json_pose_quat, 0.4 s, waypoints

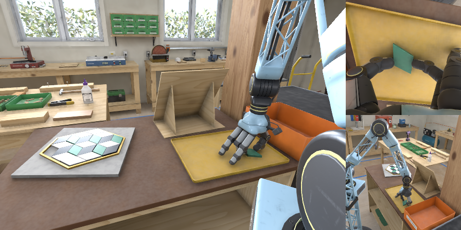R 204 -507 895, 0 -1 -100, 64 77 0, 38, tips 0 -33 158, 30 115 166, 0 29 160, -30 118 162. Base. Camera 197 210 1329, 41 -82 -39, -89 -45 1
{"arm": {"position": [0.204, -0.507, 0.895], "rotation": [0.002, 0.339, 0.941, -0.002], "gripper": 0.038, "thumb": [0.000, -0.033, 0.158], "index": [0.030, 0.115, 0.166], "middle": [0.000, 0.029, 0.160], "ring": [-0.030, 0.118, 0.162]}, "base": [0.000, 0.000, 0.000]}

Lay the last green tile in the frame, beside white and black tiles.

{"arm": {"position": [0.211, -0.503, 0.909], "gripper": 0.023, "thumb": [0.000, -0.030, 0.158], "index": [0.030, 0.118, 0.163], "middle": [0.000, 0.026, 0.159], "ring": [-0.030, 0.111, 0.168]}}
